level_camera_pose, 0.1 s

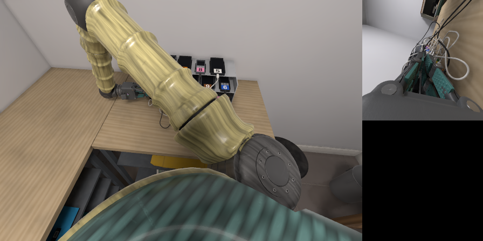R -154 543 627, 100 0 -5, 0 100 0, 7. Base. Head -50 51. Camera 630, 0 78 62, 100 0 0
R462636407600500495500600500007 B500500500 E500500

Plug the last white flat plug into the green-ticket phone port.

R462636408600501496499600500000
